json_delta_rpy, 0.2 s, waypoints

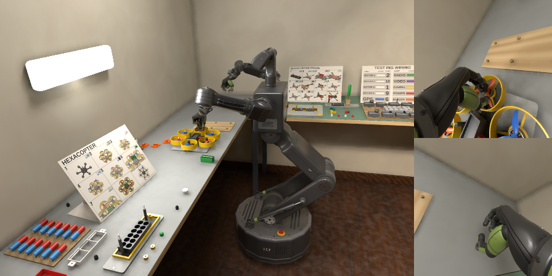R 399 -394 1009, 1 0 -100, 94 -34 1, 11, tips 17 29 106, 18 65 108, 6 44 74, -10 40 66, -21 39 59. L 458 43 884, 5 -3 -100, -75 66 -6, 17, tips 14 -32 125, 25 -66 127, 7 -62 125, -10 -40 66, -21 -39 59. Base. Camera -224 1730 1590, 33 -86 -39, -94 -33 -8

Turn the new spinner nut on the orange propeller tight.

{"right": {"position": {"x": -0.2, "y": 0.7, "z": 0.5}, "rotation": {"roll": 0.0, "pitch": -0.1, "yaw": 0.0}, "thumb": {"thumb_x": 0.0, "thumb_y": -0.2, "thumb_z": 0.0}, "index": {"index_x": -0.5, "index_y": -0.5, "index_z": -0.1}, "middle": {"middle_x": -0.1, "middle_y": 0.0, "middle_z": -0.6}, "ring": {"ring_x": 0.0, "ring_y": 0.0, "ring_z": -0.3}, "little": {"little_x": 0.2, "little_y": 0.0, "little_z": 0.1}}, "left": {"position": {"x": -10.1, "y": -8.8, "z": -1.2}, "rotation": {"roll": -0.1, "pitch": 0.3, "yaw": -0.3}, "grip": 0.15, "thumb": {"thumb_x": 0.0, "thumb_y": -0.6, "thumb_z": -0.1}, "index": {"index_x": -1.1, "index_y": 7.1, "index_z": -2.1}, "middle": {"middle_x": 0.2, "middle_y": 1.1, "middle_z": -0.4}, "ring": {"ring_x": 0.0, "ring_y": 0.0, "ring_z": 0.2}, "little": {"little_x": 0.2, "little_y": 0.0, "little_z": 0.0}}, "base": {"forward": -0.2, "left": 0.0, "turn_left": 0.0}}
